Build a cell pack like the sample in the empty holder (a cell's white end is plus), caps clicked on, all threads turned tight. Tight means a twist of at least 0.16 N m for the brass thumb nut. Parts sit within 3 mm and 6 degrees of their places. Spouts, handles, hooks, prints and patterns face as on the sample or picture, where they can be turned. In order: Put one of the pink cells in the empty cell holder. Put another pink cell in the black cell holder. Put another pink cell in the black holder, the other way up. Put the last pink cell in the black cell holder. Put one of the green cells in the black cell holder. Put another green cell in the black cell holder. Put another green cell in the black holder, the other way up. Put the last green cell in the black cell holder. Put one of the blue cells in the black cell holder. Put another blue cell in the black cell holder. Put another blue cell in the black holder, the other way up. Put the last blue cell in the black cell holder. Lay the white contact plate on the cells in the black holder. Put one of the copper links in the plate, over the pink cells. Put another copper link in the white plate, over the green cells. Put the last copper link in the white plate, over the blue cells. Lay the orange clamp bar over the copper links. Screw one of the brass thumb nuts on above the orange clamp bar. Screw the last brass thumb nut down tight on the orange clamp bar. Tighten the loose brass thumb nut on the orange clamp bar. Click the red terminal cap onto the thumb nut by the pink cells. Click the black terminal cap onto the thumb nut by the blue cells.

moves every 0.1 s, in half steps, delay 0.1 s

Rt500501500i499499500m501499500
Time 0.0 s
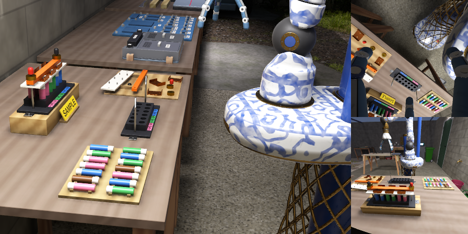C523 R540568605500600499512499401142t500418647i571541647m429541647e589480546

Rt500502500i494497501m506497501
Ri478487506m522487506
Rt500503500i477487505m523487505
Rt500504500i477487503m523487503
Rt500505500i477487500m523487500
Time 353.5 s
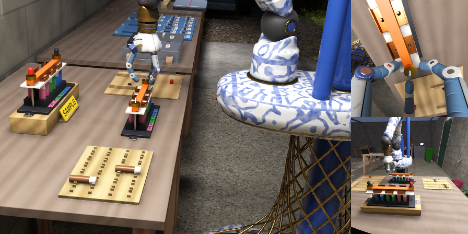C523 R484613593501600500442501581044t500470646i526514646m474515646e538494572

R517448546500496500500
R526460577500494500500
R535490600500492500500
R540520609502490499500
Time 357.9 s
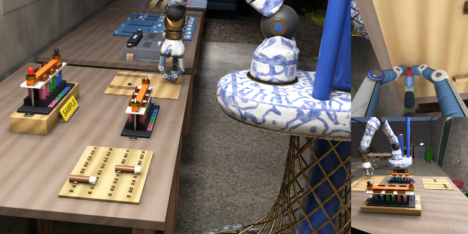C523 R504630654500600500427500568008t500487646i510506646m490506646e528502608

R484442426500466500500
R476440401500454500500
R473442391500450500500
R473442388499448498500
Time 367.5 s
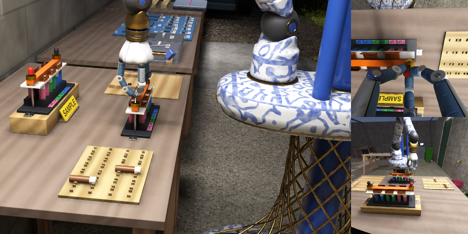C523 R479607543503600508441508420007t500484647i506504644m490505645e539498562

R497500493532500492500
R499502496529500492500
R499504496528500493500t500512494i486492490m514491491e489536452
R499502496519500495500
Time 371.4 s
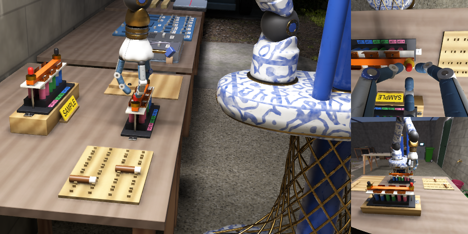C523 R479605543500600500441500420026t500478646i518511646m482510646e541495566

R500500500
hold
Rt500502500i498499500m502499500
Rt500504500i496498500m504498500
Rt500504500m504498500
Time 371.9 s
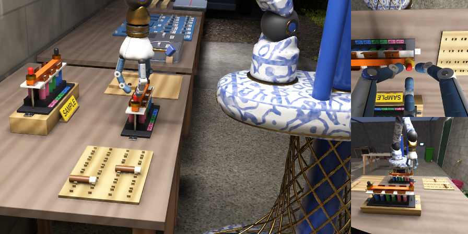C523 R479605543500600500441500420026t500479646i518511646m482510646e541495567

R498500501t500504500i496497500m504498500
Rt500504500i496497500m504498500
Rt500504500i496497500m504498500
Rt500504500i496498500m504498500
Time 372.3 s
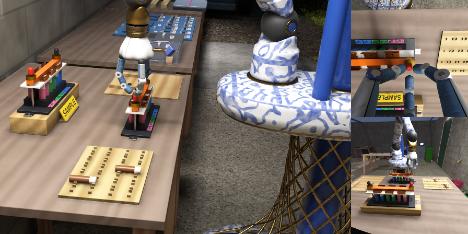C523 R479605543500600500441500420015t500484646i513508647m487508647e540495567

Rt500504500i496498500m504498500
Rt500504500i496498500m504497500
Rt500504500i495497500m505497500
Rt500504500i495497500m505497500
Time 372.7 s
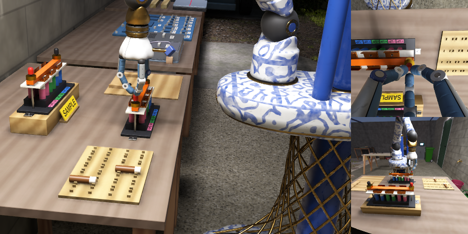C523 R479605543500600500441500420003t500490646i508505647m492505647e540495567

Rt500505500
Rt500502500i497499499m503499499
Rt500505498i493496496m507496496
Ri492495496m508496496
R501502502
Ri493496496
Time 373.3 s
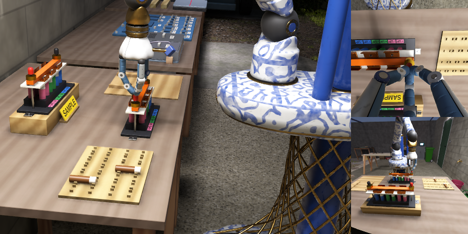C523 R479605543500600500441500420000t500492647i506503648m494503648e540495567

R500502500
R500502500
R500506500
R500510500m507496496
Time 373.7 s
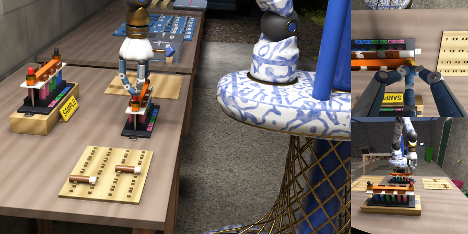C523 R479606543500600500441500420000t500492647i506503648m494503648e540495566

R500512500
R501516502t500507496i490494494m510494494
R501520502
R501522502t500506497
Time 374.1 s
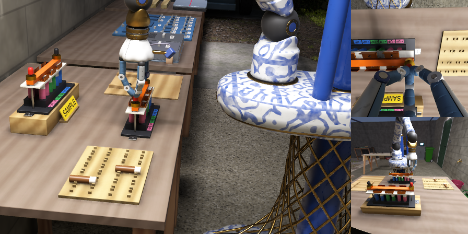C523 R479607543500600499441499420000t500493647i506504648m494504648e540495566

R501522502
hold
hold
R501506504t500504498i492495495m508495495
R500492510502498499500t500497499i500499497m500500497
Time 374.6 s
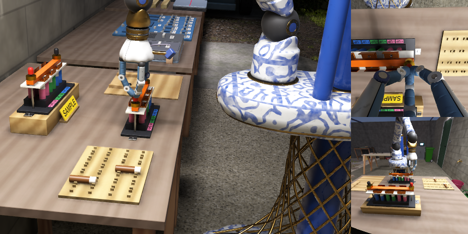C523 R479607543500600499441499420000t500493646i506504648m493504648e540495566

R498476535500494500500t500489500i509504499m491505499
R493464565500490500500t500487500i511506499m488507499
R487474595500486500500t500490501m490506501
R483488619502484499500
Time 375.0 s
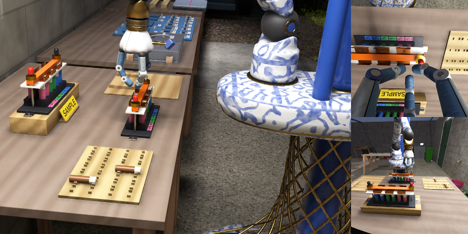C523 R478602553500600499445499416018t500482646i514508646m486509646e542493571

R483496632502482499500
R482498636502480499500
R482500633500482500500e486502543
R483502632500482500500
